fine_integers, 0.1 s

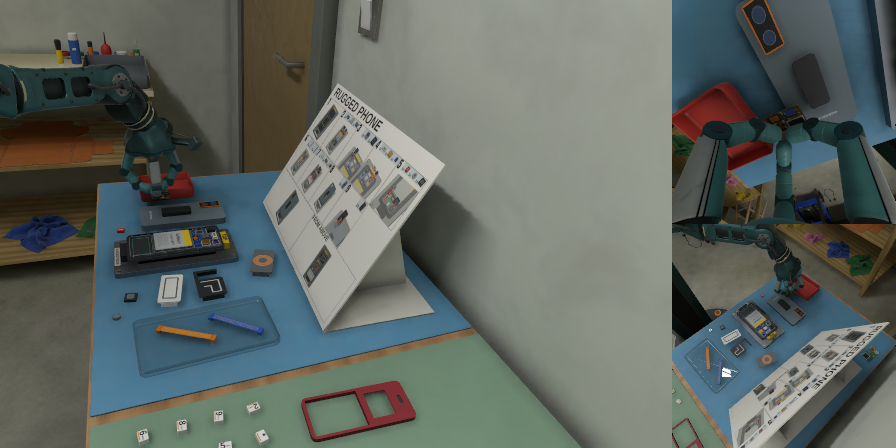R 513 184 34, 0 0 -100, -97 -22 0, 8, tips 0 -12 137, 10 6 137, -11 7 137. Base. Camera 178 -693 498, 61 62 -49, 75 -66 9
51319,18406,3409,-24543,19557,11,768,0,-1190,13703,993,573,13653,-1131,653,13727,0,0,0

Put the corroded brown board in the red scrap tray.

51291,18392,3646,-24546,19569,29,0,0,-201,12994,-114,-31,12708,166,-145,12662,0,0,0
